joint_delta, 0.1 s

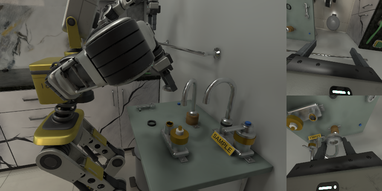R joints 124 53 -97 131 -90 83 -105, 395 -159 184, 50 5 -86, -8 100 1, 51. L joints -25 147 53 68 -45 114 -153, 406 268 387, 0 0 -100, 0 100 0, 110. Torso joints 323. Base. Camera 212 -699 379, 13 91 -39, 99 -15 -1

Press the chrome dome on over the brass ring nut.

R518638494545514517407490 L500500500500500499500500 B500500500
